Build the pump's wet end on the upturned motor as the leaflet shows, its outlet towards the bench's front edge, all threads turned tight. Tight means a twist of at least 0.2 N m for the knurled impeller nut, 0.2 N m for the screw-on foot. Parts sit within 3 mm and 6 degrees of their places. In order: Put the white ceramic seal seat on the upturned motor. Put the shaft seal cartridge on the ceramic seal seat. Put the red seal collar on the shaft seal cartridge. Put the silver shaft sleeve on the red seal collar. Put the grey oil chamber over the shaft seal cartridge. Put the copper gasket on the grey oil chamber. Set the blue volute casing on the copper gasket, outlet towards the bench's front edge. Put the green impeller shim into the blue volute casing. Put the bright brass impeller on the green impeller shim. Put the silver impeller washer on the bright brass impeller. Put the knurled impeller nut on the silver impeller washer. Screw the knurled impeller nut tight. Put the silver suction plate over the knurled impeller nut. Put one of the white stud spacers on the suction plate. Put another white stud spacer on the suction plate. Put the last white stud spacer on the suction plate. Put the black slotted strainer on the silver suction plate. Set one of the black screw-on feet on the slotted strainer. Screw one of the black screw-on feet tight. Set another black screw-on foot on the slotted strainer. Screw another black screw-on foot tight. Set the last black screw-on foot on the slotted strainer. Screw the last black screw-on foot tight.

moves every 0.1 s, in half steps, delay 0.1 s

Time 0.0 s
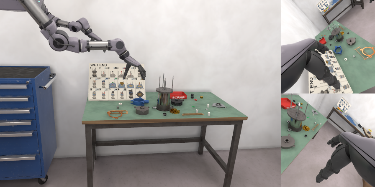C518 R490579582500600500599500513096t515488623i526605624m505606625r484606622l460602603e394525540 L416553681500600500401500486096t515512623i526395624m505394625r484394622l460398603e312495695

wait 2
R501504493497502499500
R503510485495504498500
R505518472491508496500
R508524461488510495500
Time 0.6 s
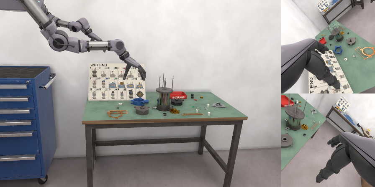C518 R491581580501600498599500511096t515488623i526605624m505606625r484606622l460602603e394525540 L416553681500600500401500486096t515512623i526395624m505394625r484394622l460398603e312495695

R509530450485512492500
R512534439483514489500
R513536427479516486500
R513536420475516484500
